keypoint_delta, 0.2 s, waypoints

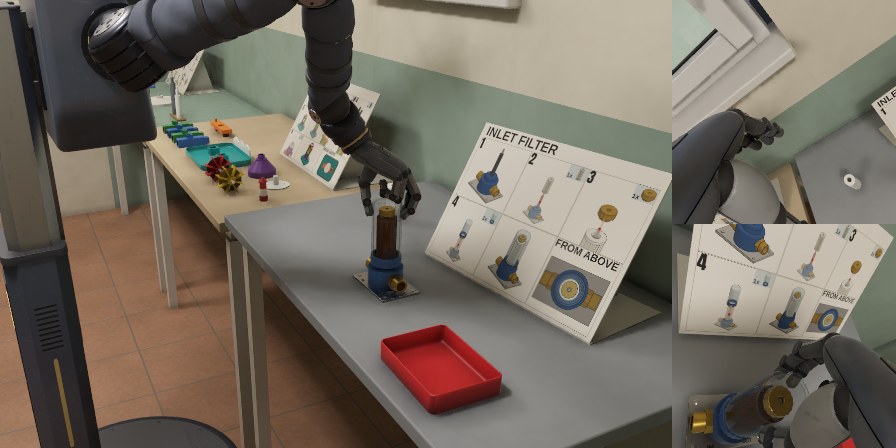R 91 438 1145, 0 100 0, 99 0 -10, 47, tips 15 15 124, 25 77 125, 6 77 125, -10 40 60, -21 40 55. L 46 -1 1403, 0 100 0, -87 0 -49, 96, tips 15 12 123, 21 -106 124, 4 -106 125, -13 -107 122, -28 -104 102. Camera 595, 0 38 93, 100 1 0

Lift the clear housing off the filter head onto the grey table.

R501499502518500470480500527t501522496i498488498m500487497r500500499l500500498 L500500501
